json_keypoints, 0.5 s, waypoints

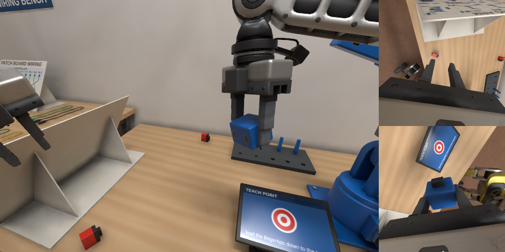R 381 -173 292, -18 -2 -98, -95 -25 18, 54. L 415 212 278, 30 -4 -95, 63 -74 23, 34. Base. Head -10 25. Camera 131 -16 435, 89 -16 -42, -17 -98 0
{"right": {"points": [403.5, -170.8, 410.1, 416.5, -163.4, 285.5, 346.4, -182.1, 298.9]}, "left": {"points": [378.2, 216.4, 392.2, 431.5, 191.8, 284.2, 397.7, 231.5, 271.8]}, "base": [0.0, 0.0, 0.000], "head": [-0.175, 0.436]}

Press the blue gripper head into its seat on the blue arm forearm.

{"right": {"points": [421.2, -287.0, 510.7, 461.0, -264.5, 395.5, 401.5, -247.8, 394.8]}, "left": {"points": [378.2, 216.1, 392.4, 431.5, 191.7, 284.3, 397.7, 231.4, 271.9]}}
